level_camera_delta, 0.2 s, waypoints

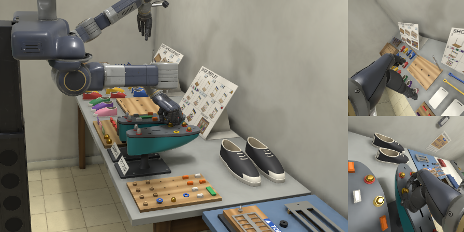R 21 599 1570, 6 100 -2, 91 -6 -41, 7, tips 16 31 107, 18 61 109, 7 45 62, -10 43 56, -22 42 51. L -116 325 2091, 0 100 -1, -1 -1 -100, 96, tips 15 12 123, 21 -106 124, 4 -106 125, -13 -107 122, -28 -104 102. Base. Camera 753, 2 33 94, 100 -6 0

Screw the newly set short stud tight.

R502501500500452501505t500496501i500503499m500500500r500500500l500500500 L500499499500500500500 B500500500
